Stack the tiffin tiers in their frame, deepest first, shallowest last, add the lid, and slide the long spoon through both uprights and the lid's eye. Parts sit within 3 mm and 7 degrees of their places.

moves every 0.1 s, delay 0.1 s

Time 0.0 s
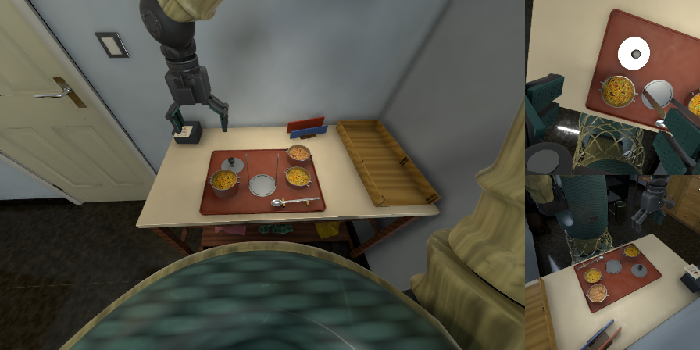C551 R457574352500600500600500505112e552460304

hold
B495500500
B483500500
B471500500
B468500500
B477500500
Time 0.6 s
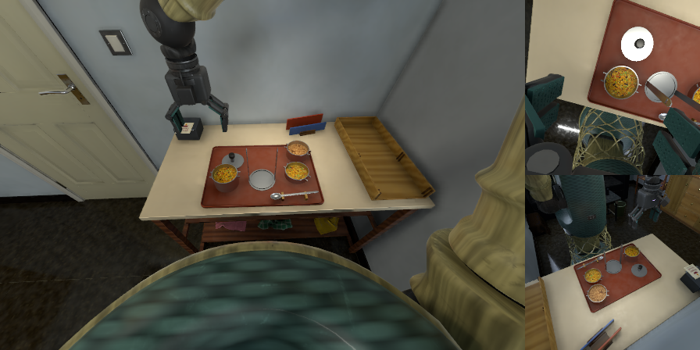C551 R457574352500600500600500505112e552460305

hold
hold
hold
hold
hold
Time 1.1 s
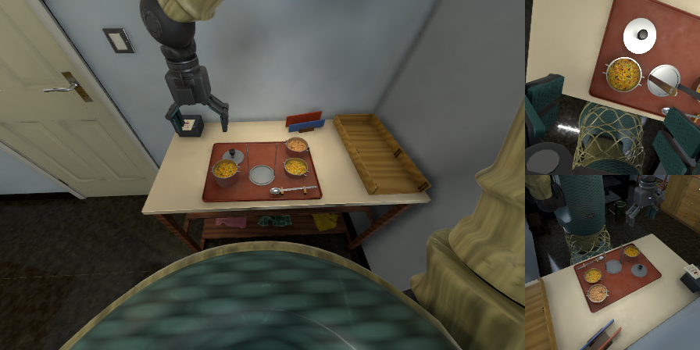C551 R457574352500600500600500505112e552460304

hold
hold
hold
R501505500500502500500
R502512501500506500500
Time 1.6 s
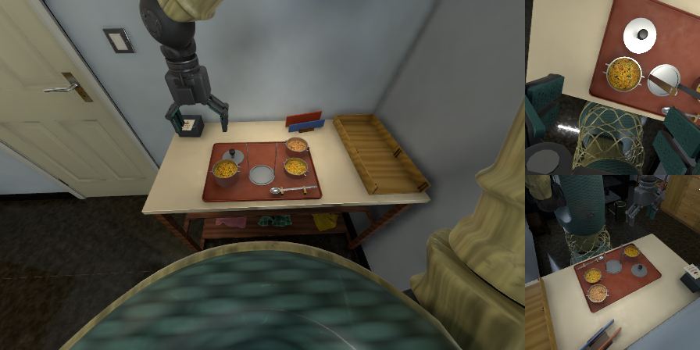C551 R457575352500600500600500503112e552460304

R503522502500515500500
R505530503500523500500
R506534504500528500500e476499495
R507535504501529500500e473500496
R507536503501529500500
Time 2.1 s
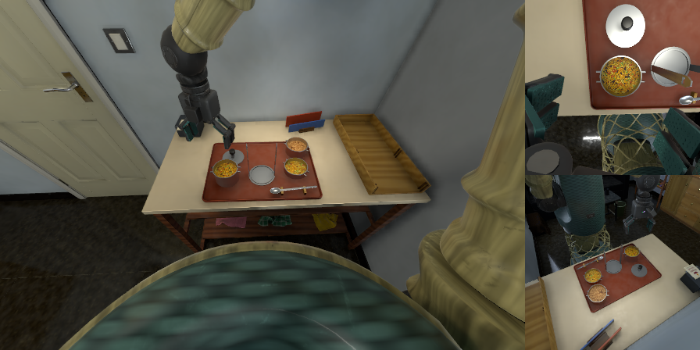C551 R460591354500600500592500462112e540460302

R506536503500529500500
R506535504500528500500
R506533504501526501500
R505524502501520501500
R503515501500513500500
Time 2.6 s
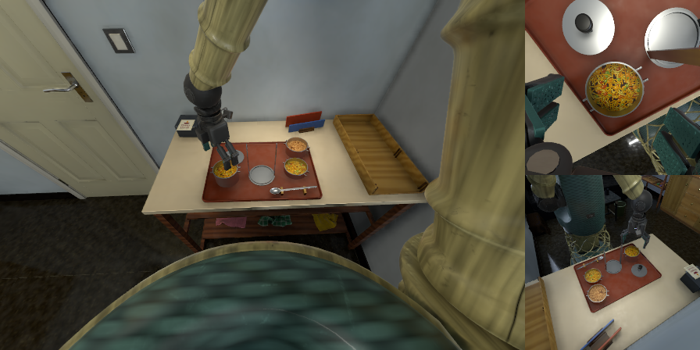C551 R463609356500600500563500423112e524462301

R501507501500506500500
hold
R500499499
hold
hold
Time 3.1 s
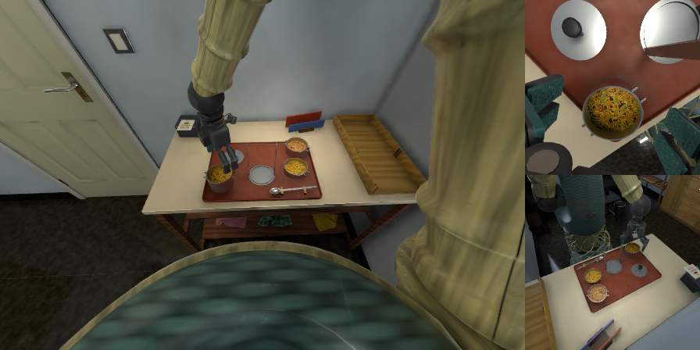C551 R463611356500600500559500419112e522463301

hold
R496504494
R492509488e491503499
R490510486e489503499
R490509487e489503498
R494505492e493502499
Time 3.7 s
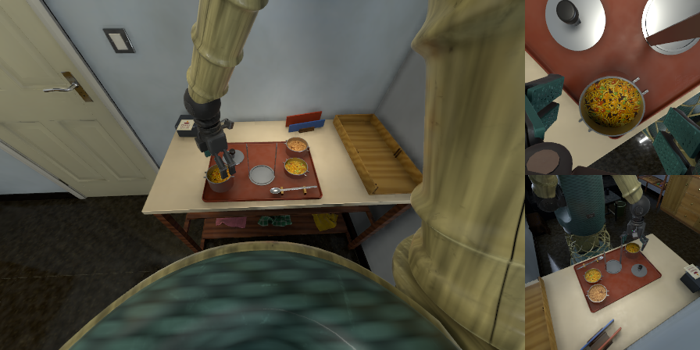C551 R460614351500600500559500419112e518464300

Re498501500
R500500500
hold
R500501500
R500507500
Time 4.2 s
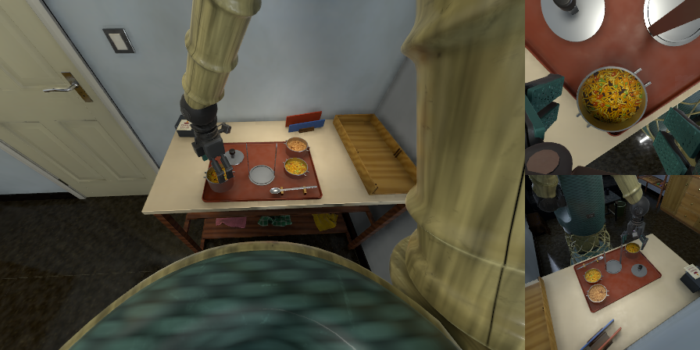C551 R459615350500600500559500419112e517464300

R499515500
R499520500500499499500
R500521500e495511515
R500515500500500500500e503509516
R501507501e505505510
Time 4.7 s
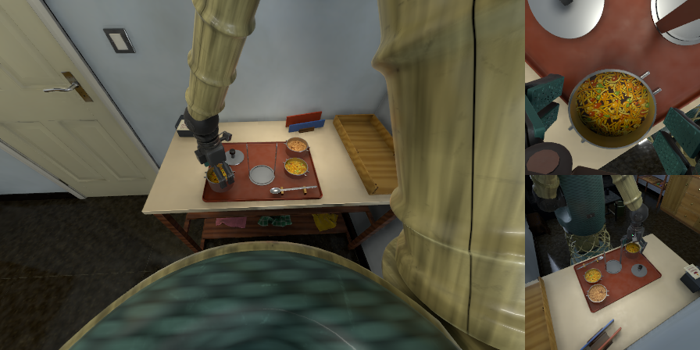C551 R459624350500600500560500420112e514469306

R500502500e503502504
hold
hold
R500499500500500500467
hold
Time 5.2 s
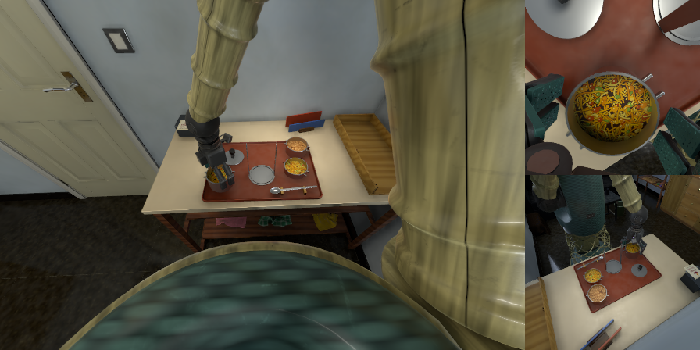C551 R459625350500600500560500420110e515469307

hold
hold
hold
hold
R500495500
R500488500
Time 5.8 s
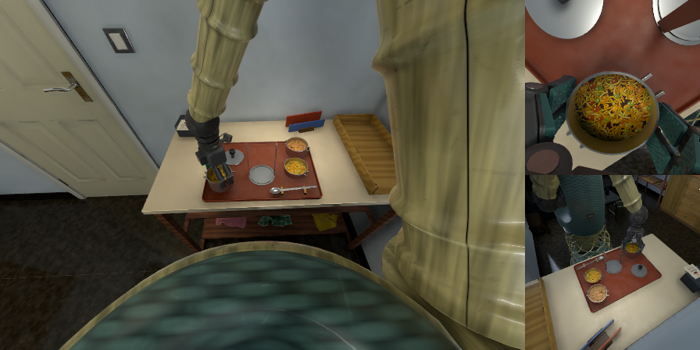C551 R459624350500600500559500420093e515469307

R500479499
R500472499
R502463500e521484486
R503455501e527482484
R506451502e530482481
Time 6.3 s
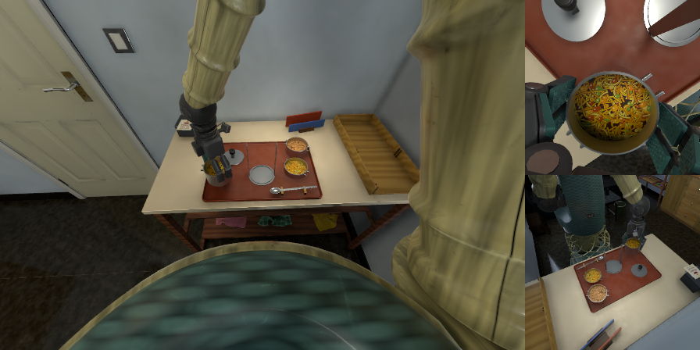C551 R459607350500600500560500420093e525461299

R510450503e532483480
R516451504
R523454506
R530461508500499500500
R537469510e541493490
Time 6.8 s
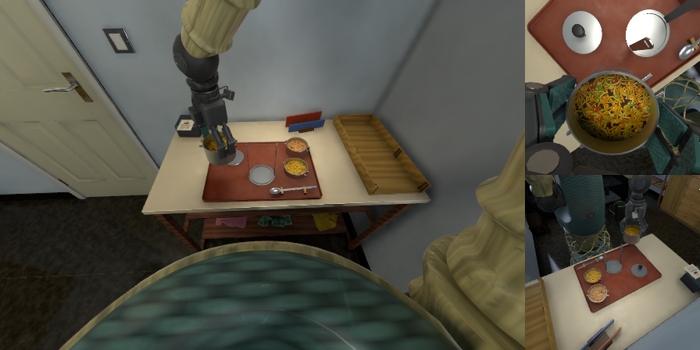C551 R468584352500600500560500420093e543453289

R544480512
R547491513
R544502512e530501501
R538508511
R528509507
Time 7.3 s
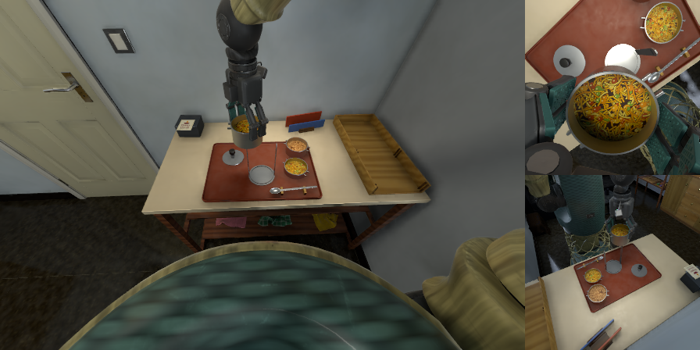C551 R491578358500600500560500420093e563452287

R516506504
R506502502500500499500
hold
R500500500
hold
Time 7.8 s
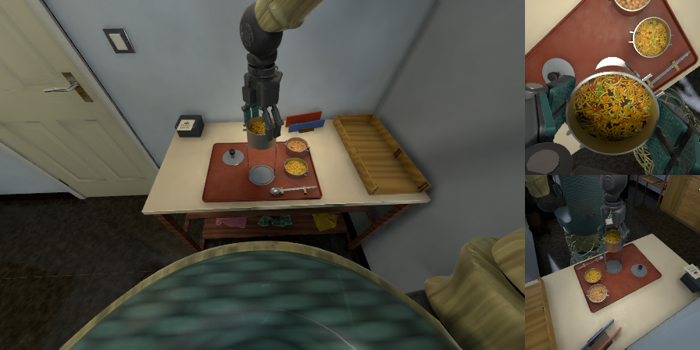C551 R498580360500600500560500420093e564453288

hold
R499504499
R499511499
R499522499
R500532500e492508517
R500538500e489510522
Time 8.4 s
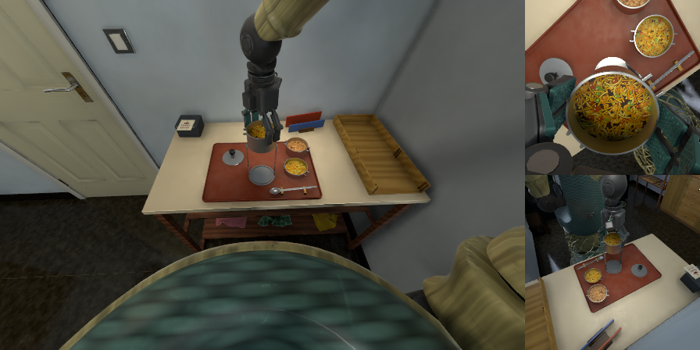C551 R497587360500600500560500420093e561455293

R500540500e485510523
R500542500e482511523
R500542500e481513523
R500541500e480514523
R500538499e480514522
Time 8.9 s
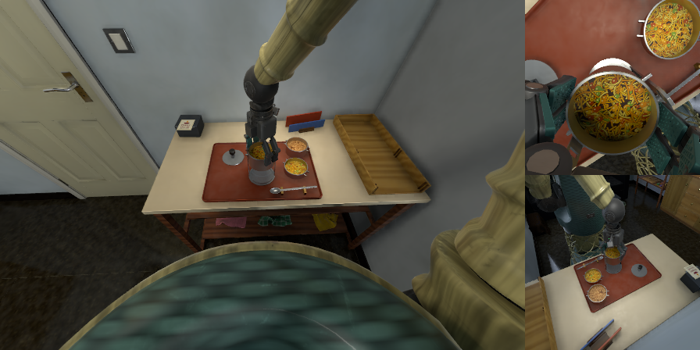C551 R497610360500600500560500420093e551462306

R500530499
R500521500
R500512500
R500507500500500500518
hold
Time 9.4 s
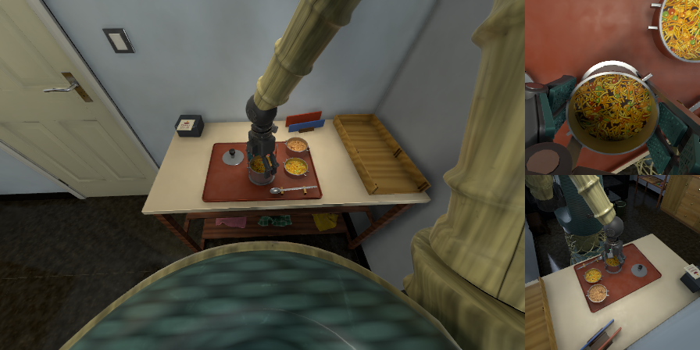C551 R497624360500600500560500420093e545466312

hold
hold
hold
hold
R500493499
R500485499
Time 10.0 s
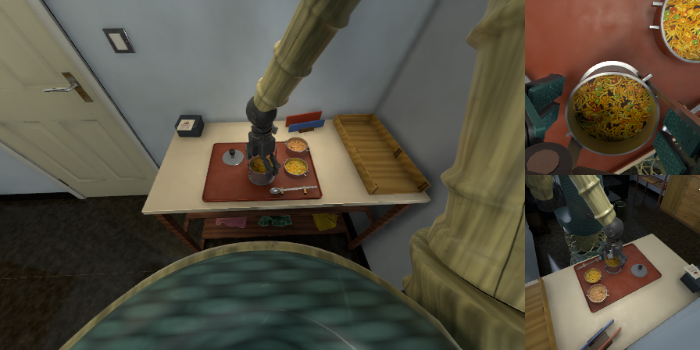C551 R497624360500600500560499420111e546466312

R499473500
R500463501500498500500e523486480
R504455503500489500500e538488481
R509453507500479500500e549493486
R519460517500473500500
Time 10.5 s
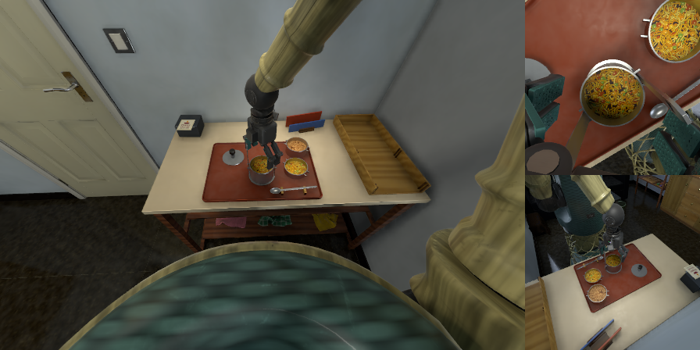C551 R499605361500600500569500428111e561460303

R528472526500469500500
R535489532499468500500
R538503535500468500500e553528524
R538515535500468499500e547533526
R537522532500468499500e541534526
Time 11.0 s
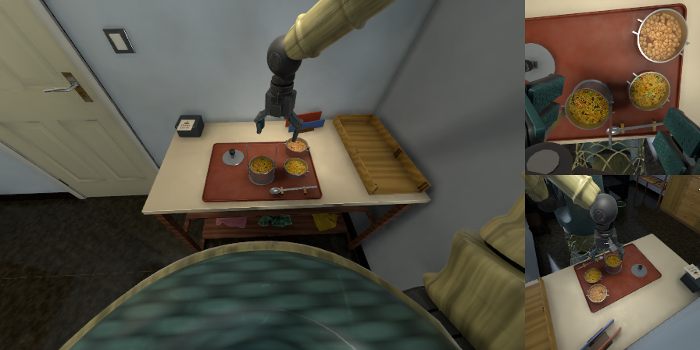C551 R515596376499600500598501478111e591472311

R534528531501468499500e536535525
R532531529501468500500
R528534525500470500500
R522534520501473499500
R513528512501480499500
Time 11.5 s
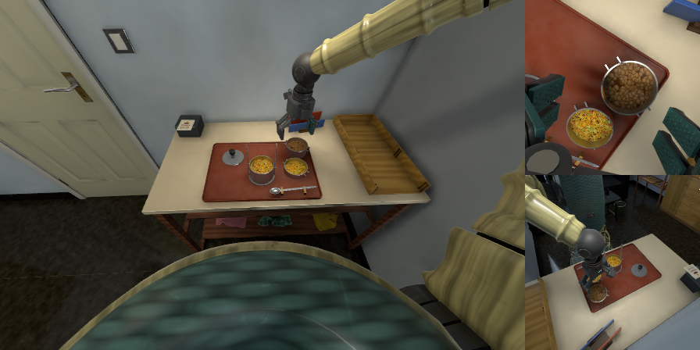C551 R532612391499600499593501536111e607490323

R505518505501488500500e506515510
R501508501501495500500e503508504
R500503500
hold
R499499500500500500500
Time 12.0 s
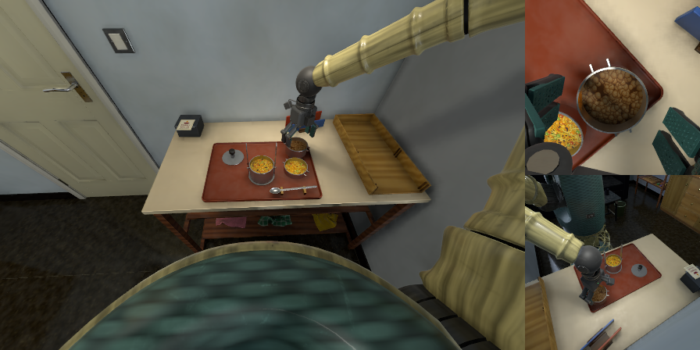C551 R535618394500600500586500551111e609494325

hold
R500501499
R500507499
R501514499
R501520500
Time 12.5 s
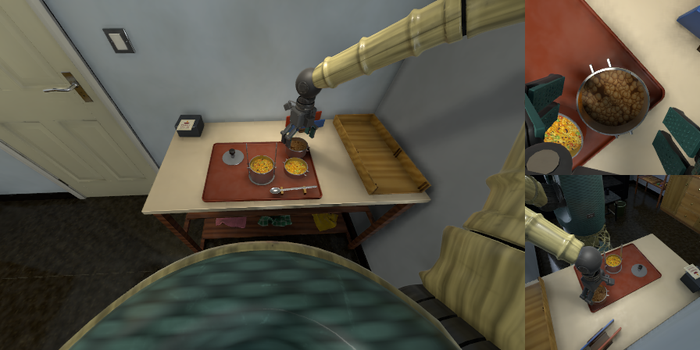C551 R535622394500600500586500551111e609495327

R500520500
R499514500
R499506500
hold
R500500499
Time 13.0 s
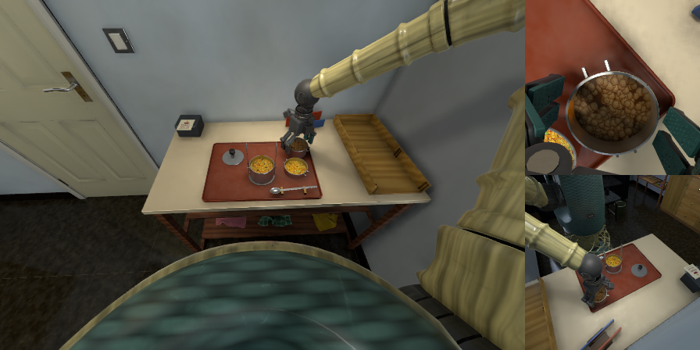C551 R535628394500600500586500551111e607497329

R500500500500500499468
R500500500
hold
hold
hold
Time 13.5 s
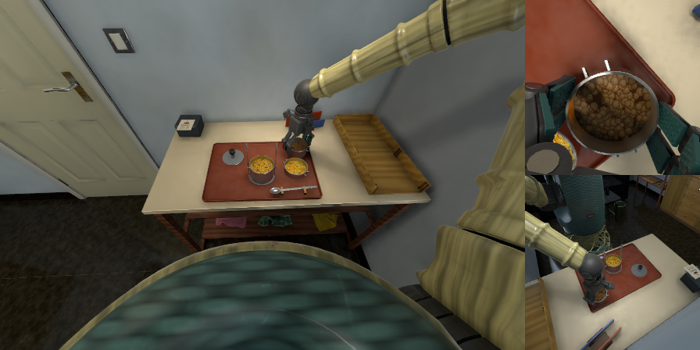C551 R535628394500600500586499551093e606497330

hold
R500494500e506501498
R499487500
R498474498500498501500
R495463496500495500500
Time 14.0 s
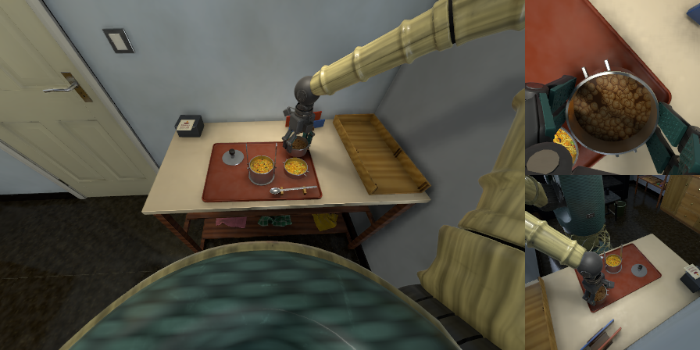C551 R535622393500600500586500552093e608496327

R491455493500493500500e506485483
R487453490500491500500e506486482
R483454485499491500500e503485483
R480457482499491500500e499484484
R476460479500490500500e496484486
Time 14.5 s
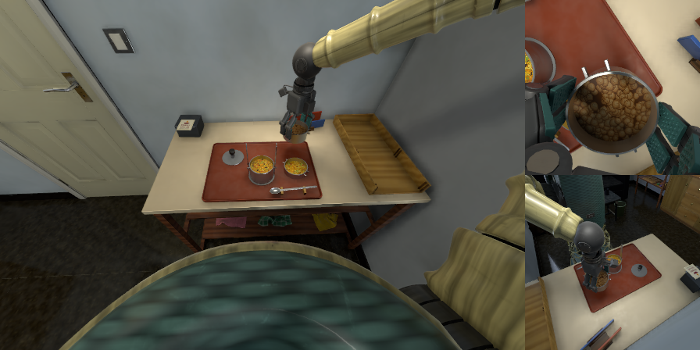C551 R526596386500600500575500566093e610487317

R473463476500490499500e494485487
R470467473500491500500
R467473471499491500500
R465480469499491500500
R463488469500491500500e483489499
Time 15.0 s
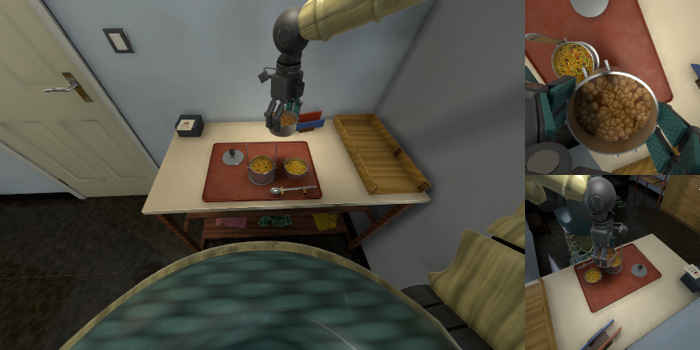C551 R511582372501600501564499577093e604478311

R465497470500492500500e484493503
R470505474500493500500
R479508481499494501500
R488506489
R495503496
